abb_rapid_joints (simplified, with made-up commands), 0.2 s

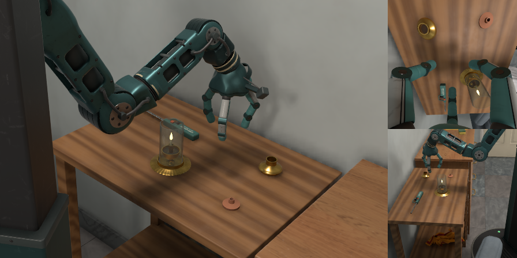R joints 40 22 95 -16 -81 -158, 423 -328 122, 0 0 -100, -42 91 0, 76, tips 0 -46 152, 40 23 153, -40 23 152. Torso joints 730. Base. Camera -752 -383 812, 85 10 -52, 14 -99 5
MoveAbsJ [40.1,22.4,95.4,-16.0,-81.2,-157.5], v10, fine, tool0;
g_MoveTo 75.6;
Set_thumb [0.0,-45.8,152.3];
Set_index [40.2,23.2,152.6];
Set_middle [-40.0,23.1,152.5];
Set_torso [730.3];
Set_base [0.0,0.0,0.0];

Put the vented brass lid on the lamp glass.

MoveAbsJ [43.9,27.0,82.4,-15.5,-72.2,-157.1], v300, fine, tool0;
g_MoveTo 76.2;
Set_thumb [0.0,-46.0,152.4];
Set_index [40.3,23.6,152.6];
Set_middle [-40.6,22.8,152.5];
Set_base [0.2,0.0,0.0];
